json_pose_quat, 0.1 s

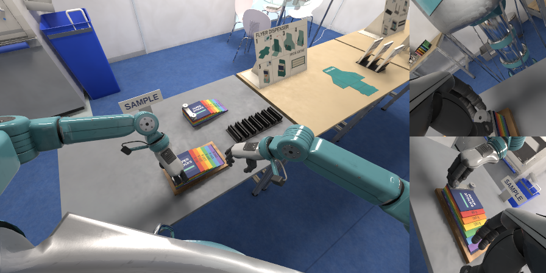R 393 -40 118, 0 0 -100, 32 95 0, 39, tips 15 20 124, 21 74 126, 4 74 125. L 322 170 81, 1 0 -100, 50 87 0, 18, tips 16 -31 124, 22 -63 125, 3 -63 125. Base. Camera 104 16 637, 60 13 -79, 21 -98 0
{"right": {"position": [0.393, -0.040, 0.118], "rotation": [0.002, -0.163, -0.987, -0.001], "gripper": 0.039, "thumb": [0.015, 0.020, 0.124], "index": [0.021, 0.074, 0.126], "middle": [0.004, 0.074, 0.125]}, "left": {"position": [0.322, 0.170, 0.081], "rotation": [0.002, 0.257, 0.966, 0.001], "gripper": 0.018, "thumb": [0.016, -0.031, 0.124], "index": [0.022, -0.063, 0.125], "middle": [0.003, -0.063, 0.125]}, "base": [0.000, 0.000, 0.000]}

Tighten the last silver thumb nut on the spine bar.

{"right": {"position": [0.394, -0.040, 0.118], "gripper": 0.040, "middle": [0.004, 0.075, 0.126]}, "left": {"position": [0.323, 0.169, 0.081], "rotation": [-0.002, 0.492, 0.871, -0.001], "gripper": 0.003, "thumb": [0.014, -0.040, 0.121], "index": [0.021, -0.056, 0.123], "middle": [0.004, -0.059, 0.123]}}
